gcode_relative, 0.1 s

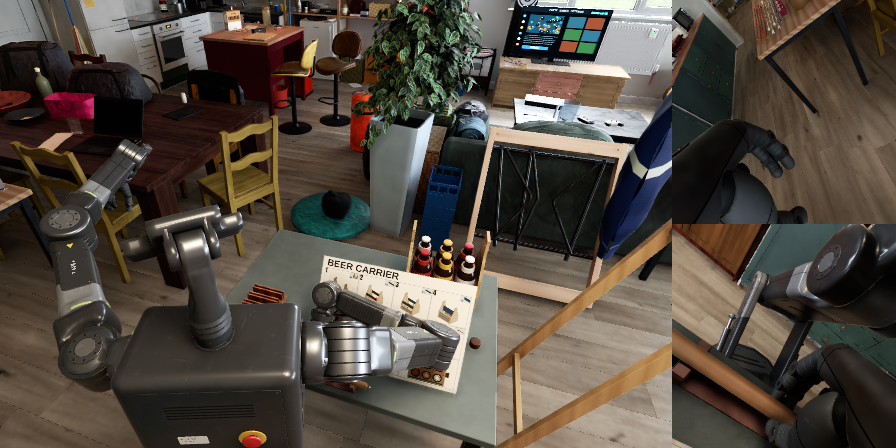R 212 -172 27, 1 1 -100, -93 36 0, 13, tips 15 32 124, 24 60 125, 6 60 125, -10 40 64, -21 39 57. L 629 448 304, 0 1 -100, -20 -98 -1, 37, tips 15 -21 125, 24 -73 125, 6 -72 125, -10 -40 66, -21 -39 59. Base. Camera -433 -181 993, 81 -4 -59, -4 -100 1

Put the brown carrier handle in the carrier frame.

T1 G91 G1 X0.0 Y0.0 Z0.0 A0.0 B0.0 C0.0 S0.0
T1 M100 (ring) 0.0 0.0 -1.3
T1 M100 (little) 0.0 1.1 -1.2
T2 G91 G1 X0.0 Y0.0 Z0.0 A0.0 B0.0 C0.0 S37.6
